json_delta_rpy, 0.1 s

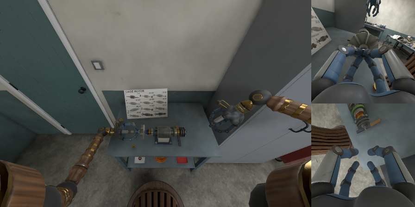R 495 -400 287, 1 42 -91, 34 -85 -40, 46, tips 0 -33 179, 32 0 178, 0 33 179, -33 0 179. L 539 152 115, 0 -100 0, -48 0 87, 13, tips 0 16 174, 18 1 175, -1 -16 175, -17 2 175. Base. Head 0 46. Camera 115 -2 895, 69 0 -72, 0 -100 0

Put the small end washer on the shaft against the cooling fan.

{"right": {"grip": 0.23}, "left": {"position": {"x": 0.1, "y": -2.2, "z": -0.1}, "grip": 0.00}}
